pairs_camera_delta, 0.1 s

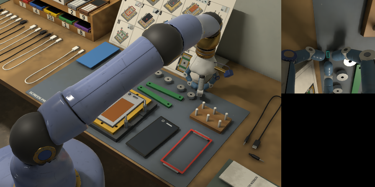R 195 -11 1337, -2 76 65, -93 22 -28, 16, tips 0 -16 132, 14 8 133, -14 8 133. Base. Camera 865, 2 -76 -65

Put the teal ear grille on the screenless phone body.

position x=+0 y=+5 z=+5 rotation rx=-0.1 ry=-0.1 rz=-0.2 thumb thumb_x=+0 thumb_y=+0 thumb_z=+0 index index_x=+0 index_y=+0 index_z=+0 middle middle_x=+0 middle_y=+0 middle_z=+0 | base forward=+0 left=+0 turn_left=+0.0
